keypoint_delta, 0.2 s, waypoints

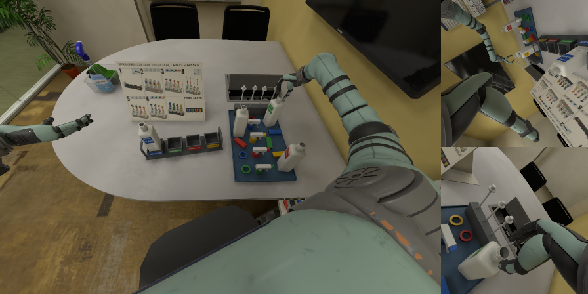R 307 435 592, 0 100 0, -40 0 91, 38, tips 13 14 104, 20 64 105, 5 64 106. L -398 307 277, -3 34 94, -100 0 -3, 81, tips 13 10 103, 18 -89 104, 3 -90 105. Base. Head -24 53. Camera 649, 3 84 54, 100 -3 0

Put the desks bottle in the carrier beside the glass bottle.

R500500500502500496498500505t500500500i500500500 L500500500500500500500500500t500500500 B500500500
